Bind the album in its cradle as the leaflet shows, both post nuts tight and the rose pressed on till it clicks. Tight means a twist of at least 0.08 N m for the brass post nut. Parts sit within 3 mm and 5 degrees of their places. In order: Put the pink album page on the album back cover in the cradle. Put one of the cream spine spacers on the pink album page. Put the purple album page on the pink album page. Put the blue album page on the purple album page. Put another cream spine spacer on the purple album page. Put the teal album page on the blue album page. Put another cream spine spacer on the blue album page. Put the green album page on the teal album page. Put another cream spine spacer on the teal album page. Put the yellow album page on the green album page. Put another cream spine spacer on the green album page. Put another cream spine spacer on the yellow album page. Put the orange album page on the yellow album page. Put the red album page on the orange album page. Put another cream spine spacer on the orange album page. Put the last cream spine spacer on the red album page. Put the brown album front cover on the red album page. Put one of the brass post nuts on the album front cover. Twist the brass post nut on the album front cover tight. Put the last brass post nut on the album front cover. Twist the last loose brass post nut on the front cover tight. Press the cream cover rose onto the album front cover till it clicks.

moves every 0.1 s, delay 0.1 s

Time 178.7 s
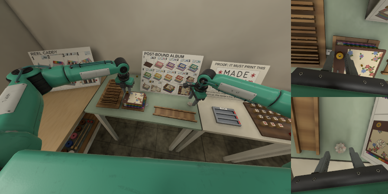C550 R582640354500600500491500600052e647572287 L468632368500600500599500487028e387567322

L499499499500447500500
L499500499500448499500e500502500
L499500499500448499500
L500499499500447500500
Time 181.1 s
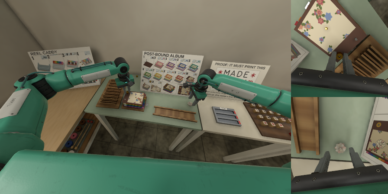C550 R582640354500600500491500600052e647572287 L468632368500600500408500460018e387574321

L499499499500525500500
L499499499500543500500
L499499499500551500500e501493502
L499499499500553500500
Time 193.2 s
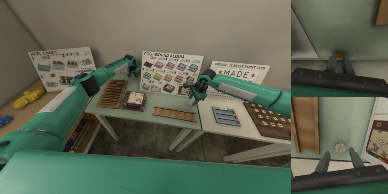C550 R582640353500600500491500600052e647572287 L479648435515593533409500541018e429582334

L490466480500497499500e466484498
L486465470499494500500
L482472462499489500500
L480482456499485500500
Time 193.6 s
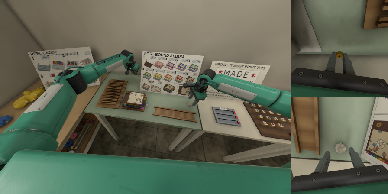C550 R582640353500600500491500600052e647572287 L476635427513593534407500537018e414576332

L480487454499483500500
L482489453499482499500
L486491452499482499500e472495487
L489492451499482500500
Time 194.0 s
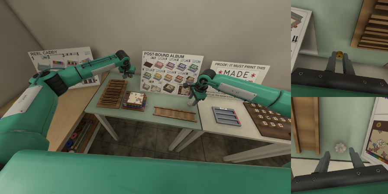C550 R582640353500600500491500600052e647572287 L468628407505593537401501512018e395574326

L493493450499482500500
L497495449499482500500
L499496449499482500500
L501497448499483500500e496502497
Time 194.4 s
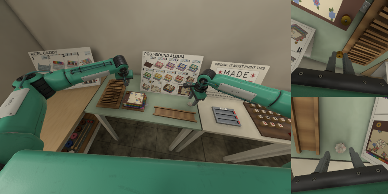C550 R582640354500600500491500600052e647572287 L465626389497593537401501489018e386573321

L499500448499487500500e495501496
L497502451499491500500e492503494
L495504460
L495504472
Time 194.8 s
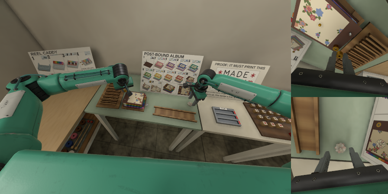C550 R582640354500600500491500600052e647572287 L465625364489593535406501466018e382574318

L497502486
L499501495
hold
L500499499
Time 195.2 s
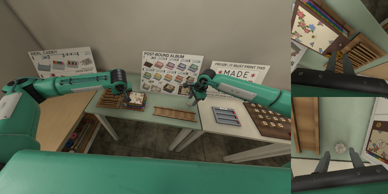C550 R582640354500600500491500600052e647572287 L464626357488593534406501465018e380575316

hold
hold
L500500498
L501501496
L502501495
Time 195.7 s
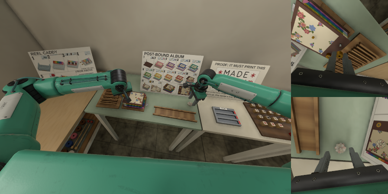C550 R582640354500600500491500600052e647572287 L464626357488593534406501465018e380575316

L502501495
L502502494
L502502494
L502501494
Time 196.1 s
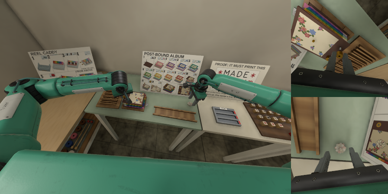C550 R582640354500600500491500600052e647572287 L465628355488593534406501465018e381576316

L501501496
L500502498
L499503499
L499504499
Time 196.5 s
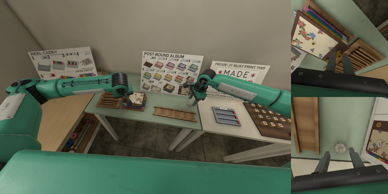C550 R582640354500600500491500600052e647572287 L465629353488593534406501465018e381577317

L500504500
L500505500
L500504499
hold
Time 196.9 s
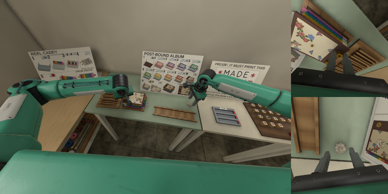C550 R582640354500600500491500600052e647572287 L465630354488593534406501465018e381578317

L499499499
hold
hold
hold
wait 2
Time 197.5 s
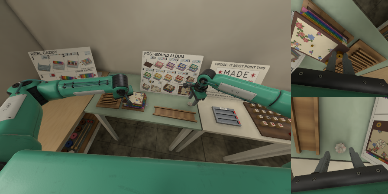C550 R582640354500600500491500600052e647572287 L465630354488593534406501465017e381578316

L500499499500499500514
L499499499500499500510
hold
hold
L500500499497500499500
